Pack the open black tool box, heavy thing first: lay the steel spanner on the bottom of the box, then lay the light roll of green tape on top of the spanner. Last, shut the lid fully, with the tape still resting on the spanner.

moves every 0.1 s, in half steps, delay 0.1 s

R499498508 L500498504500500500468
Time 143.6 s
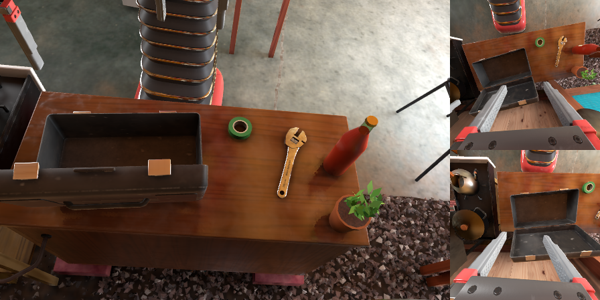C559 R421606349500600500600500490080e425535399 L493588360500600500600500490080e514526404

R483498509500502500500 L510510503
R459498509500508500500 L524528502500502502500
R423498510500514500500 L546554500498504504500
R390498515500520500500 L566580499498506506500
R366498521500524500500 L582600501498508506500
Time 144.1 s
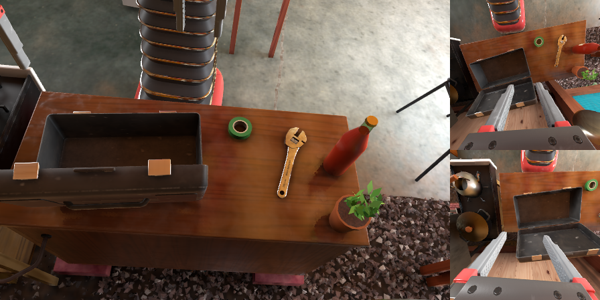C559 R413606349500600500599500485080e422535399 L498594360499600500599501489048e517529405

R353498528500528500500 L592612499498508506500
R351498534500528500500 L596614500496508506500
R352500538498528500500 L596614502494508506500
R381500535498522500500 L584600505494508504500
R424498528500516500500 L562572503492506503500
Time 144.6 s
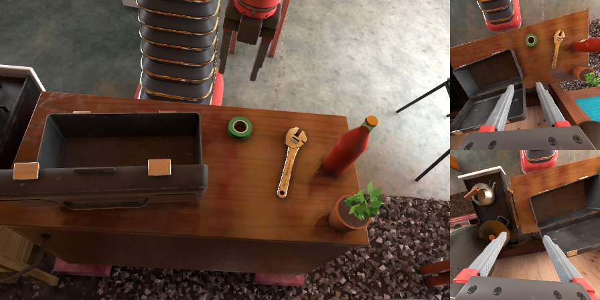C559 R384606354500600500594500467080e402535401 L517617359494600499598505484048e531542408

R460498519e467500505 L544546504e527550512
R477498512500504500500e484502505 L530534504494504500500e515568515
R481498511500504500500 L528532504e499582512
R485498511e486504503 L528532502496502500500e495578510
R483498513500504500500 L530532504496500500500e498564506
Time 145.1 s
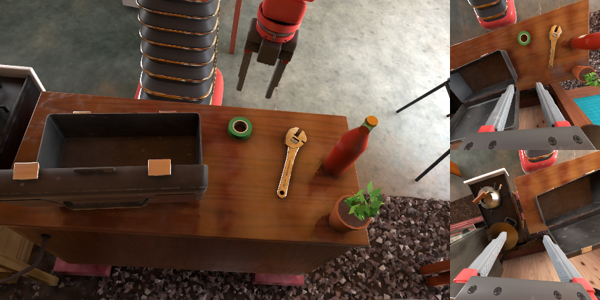C559 R374606357500600500592500461080e393536403 L526628359493600495598506480048e536558413

R487500511 L536540505494502500500e497564510
R493498509 L552558508492502499500e499574518
L564574507490504499500e502582522
L578590508488506499500e502596520
L588604507486506499500e497610518
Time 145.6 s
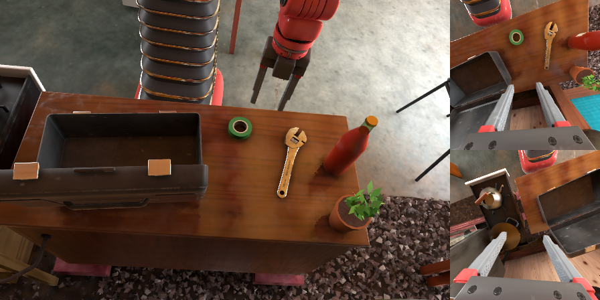C559 R373606357500600500592500460080e392535403 L535639360493599490597505478048e537569416

L596612510484506499500e505614516
L599618512484506497500e526602520
L597616514484508497500
R501498508 L593612511484508497500
L580592508486506499500
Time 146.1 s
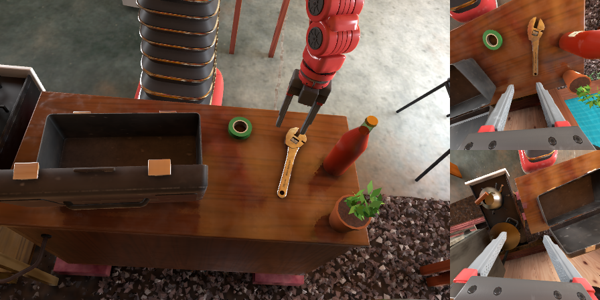C559 R373606357500600500592500460080e392535403 L556665362492598480596502472048e543592422

L564568505488504499500
L538540503
R500498506 L520516500
hold
hold
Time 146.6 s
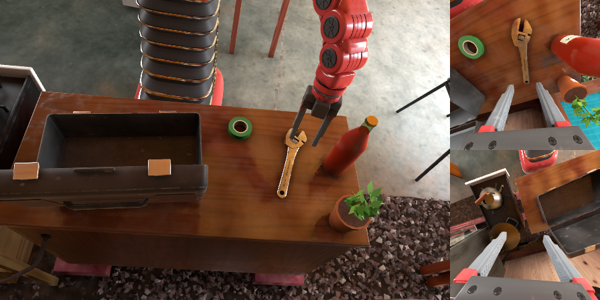C559 R373606357500600500592500460080e392535403 L565675362492597476595500470048e552596424

hold
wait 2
L498496504
L498494506
hold
hold
